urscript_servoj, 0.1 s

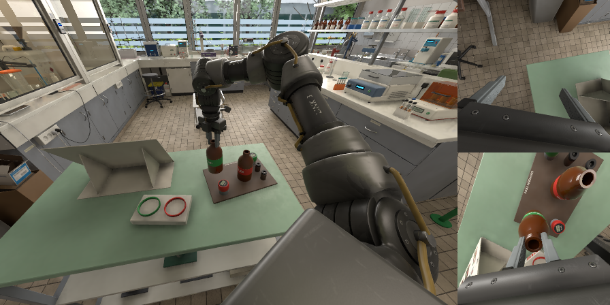R joints 122 32 -131 82 -71 30 -151, 589 -357 226, 0 0 -100, -96 -29 0, 30. L joints 131 29 -137 68 -72 20 -20, 668 444 349, 31 23 -92, 60 -80 0, 110. Torso joints 707. Head -39 38. Camera 117 -55 615, 60 -50 -62, -64 -77 0
servoj([2.1346, 0.5579, -2.2950, 1.4385, -1.2384, 0.5207, -2.6376]) # right
rq_move(184) # right
servoj([2.2913, 0.4994, -2.3998, 1.1906, -1.2504, 0.3574, -0.3570]) # left
rq_move(0) # left
set_torso([0.707])
set_head([-0.6891, 0.6719])

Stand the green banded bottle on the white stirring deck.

servoj([2.1821, 0.5315, -2.2868, 1.4233, -1.2800, 0.5639, -2.6461]) # right
rq_move(213) # right
servoj([2.2921, 0.5023, -2.3993, 1.1940, -1.2496, 0.3556, -0.3561]) # left
